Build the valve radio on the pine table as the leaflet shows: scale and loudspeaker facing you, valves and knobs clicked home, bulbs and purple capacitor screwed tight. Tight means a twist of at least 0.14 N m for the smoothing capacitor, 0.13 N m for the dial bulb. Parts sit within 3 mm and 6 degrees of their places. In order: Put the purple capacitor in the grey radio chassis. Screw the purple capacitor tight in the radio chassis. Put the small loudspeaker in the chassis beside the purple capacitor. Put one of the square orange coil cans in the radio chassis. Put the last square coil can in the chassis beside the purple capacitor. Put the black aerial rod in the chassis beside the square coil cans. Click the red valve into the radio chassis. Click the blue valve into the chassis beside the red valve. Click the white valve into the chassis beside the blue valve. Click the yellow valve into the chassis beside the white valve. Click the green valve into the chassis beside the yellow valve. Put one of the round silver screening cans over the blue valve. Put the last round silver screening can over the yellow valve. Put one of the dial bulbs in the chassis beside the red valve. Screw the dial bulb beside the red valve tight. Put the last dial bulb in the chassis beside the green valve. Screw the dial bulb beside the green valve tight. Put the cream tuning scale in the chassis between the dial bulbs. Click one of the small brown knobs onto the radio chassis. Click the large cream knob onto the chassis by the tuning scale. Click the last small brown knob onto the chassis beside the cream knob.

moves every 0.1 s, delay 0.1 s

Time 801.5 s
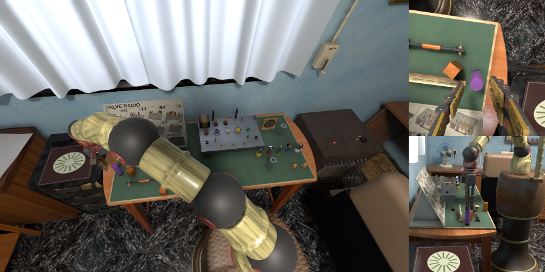C555 R383705351500600500404500470052e462584304

hold
R502500499
hold
R501498499500500500468
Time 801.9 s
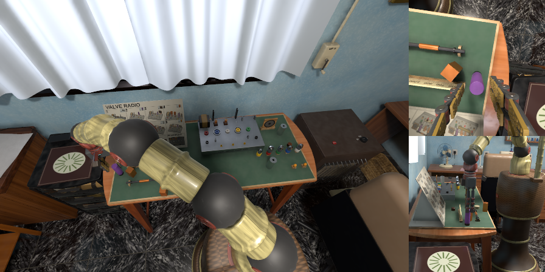C555 R383708351500600500404500470052e462585304

hold
hold
hold
hold
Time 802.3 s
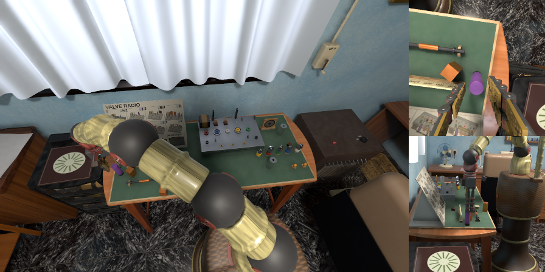C555 R383708351500600500404500470043e462585304

hold
hold
hold
hold
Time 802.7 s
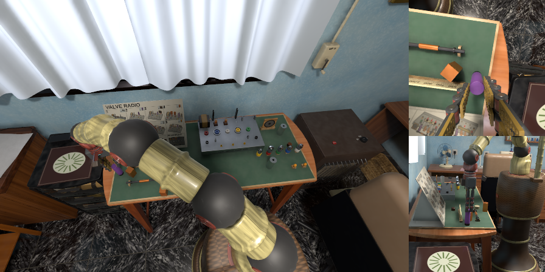C555 R383708351500600500404500470028e461585304

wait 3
R502488500
R503478500
R505467502500499500500
R509464503500497500500
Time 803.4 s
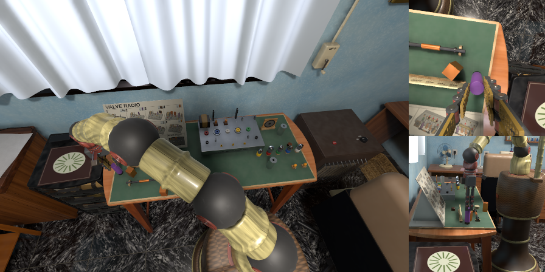C555 R383705351500600500404500470028e463583304

R515464506500495500500
R521467509500493500500
R528473513500491500500
R534479515499489500500
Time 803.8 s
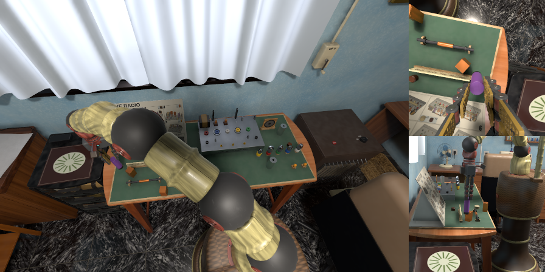C555 R388691354500600500407500464028e469574303

R542485519499486499500
R547490522500484499500
R551494524500482500500
R553495524500481500500
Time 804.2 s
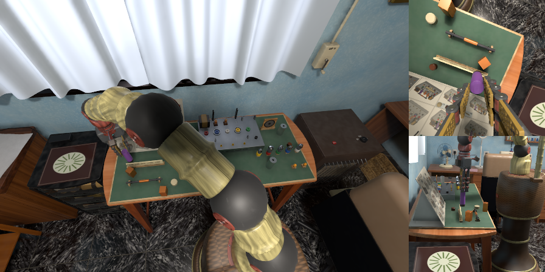C555 R404685361500600500415500447028e478566305

R554495525500481499500
R554495525500481499500
R553495525500481500500
R554495525500481500500
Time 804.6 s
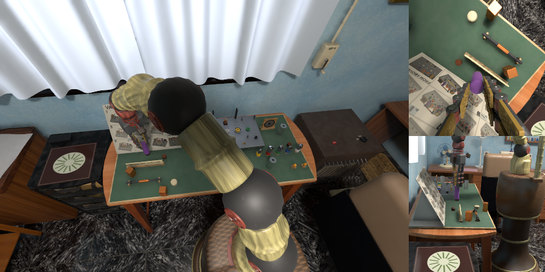C555 R425684372500600499432499426028e489560309

R554495525501481499500
R554495525501481499500
R554496525500481499500
R554495525500481500500
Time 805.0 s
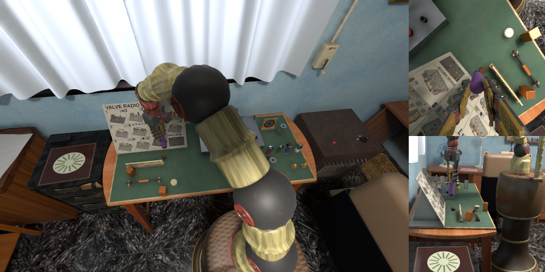C555 R447683382500600500455500411028e500556312

R554495525500481500500
R554496525501481500500
R554495526501482499500
R554495525500482499500
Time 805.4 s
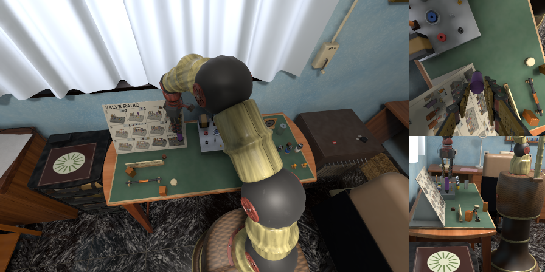C555 R468682393500600499481499402028e510555316

R554495525500481500500
R554496525500481500500
R554496526501481500500
R553495526501481499500
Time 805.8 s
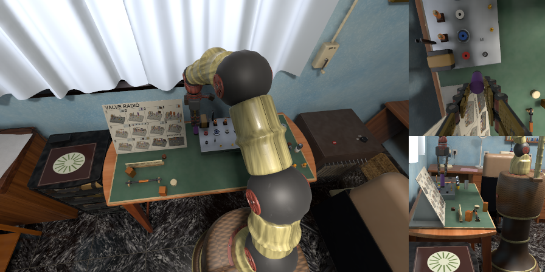C555 R490681404500600499507499400028e520555321

R553495525501481499500
R554496525501481500500
R554496525500481500500
R554496526500481500500
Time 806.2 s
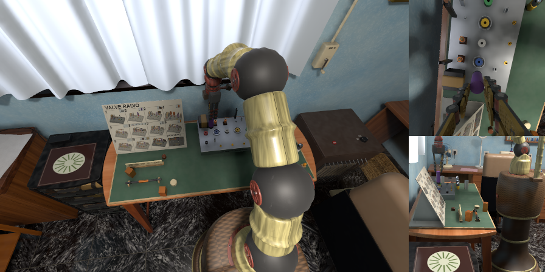C555 R511680415500600500534500406028e529557326

R554497525501481499500
R553498525501481500500
R549499523501483500500
R544504521501485500500
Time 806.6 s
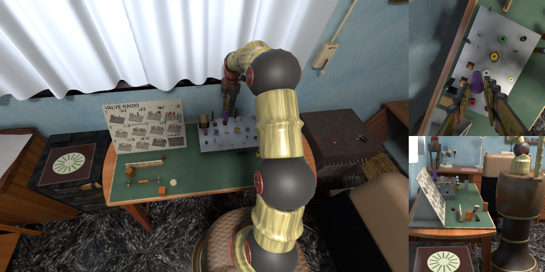C555 R533679425500600500558500419028e538561332

R535510516501488499500
R524514511501491499500
R512516505501495499500
R504514501
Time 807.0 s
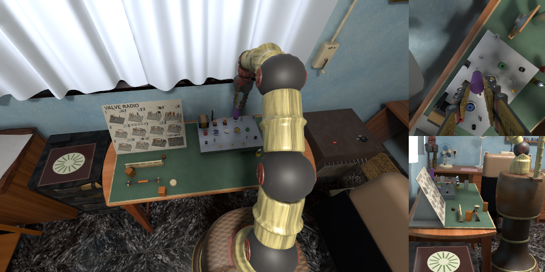C555 R548683433500600500572500430028e545568338

R500507498
R499501498500500500500
hold
hold
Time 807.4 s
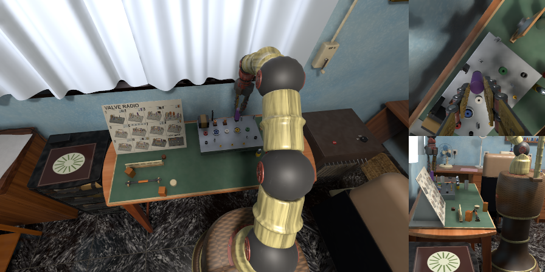C555 R549688433501600500573500432028e546570339

hold
hold
R498498498
hold
R498498498
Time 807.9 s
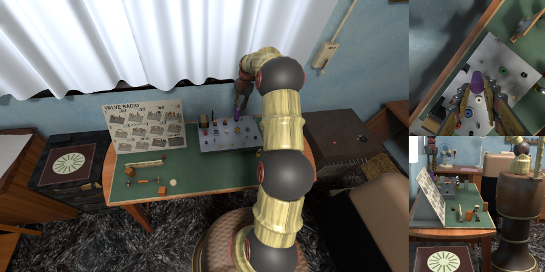C555 R549688433501600500573500432028e545570340

hold
hold
hold
R501502499501500500500
R502506500502500501500
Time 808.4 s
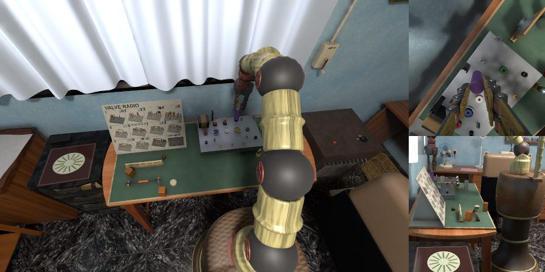C555 R549688433501600500573500432028e545570339

R501508499
R500507499
R500506499
R500504499
